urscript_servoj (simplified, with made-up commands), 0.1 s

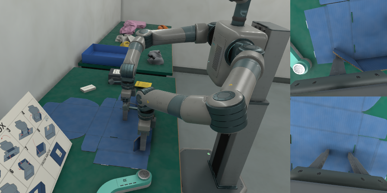R joints 82 4 -102 84 -97 76 -93, 577 82 15, 0 0 -100, -10 -99 0, 80. L joints 85 64 -106 118 78 -73 50, 490 365 29, 0 0 -100, -11 -99 0, 0. Torso joints 687. Base. Camera 549 1133 715, -6 -87 -48, -100 2 8
right: servoj([1.4331, 0.0693, -1.7849, 1.4621, -1.6887, 1.3346, -1.6184])
right: rq_move(96)
left: servoj([1.4775, 1.1172, -1.8480, 2.0587, 1.3592, -1.2762, 0.8711])
left: rq_move(255)
set_torso([0.687])
set_base([0.000, 0.000, 0.0000])

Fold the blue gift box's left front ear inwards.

right: servoj([1.4224, 0.0631, -1.7944, 1.4487, -1.6997, 1.3275, -1.6181])
right: rq_move(95)
left: servoj([1.4847, 0.9977, -1.8461, 1.9917, 1.3772, -1.2753, 0.9231])
set_torso([0.688])
set_base([0.000, 0.000, -0.0003])
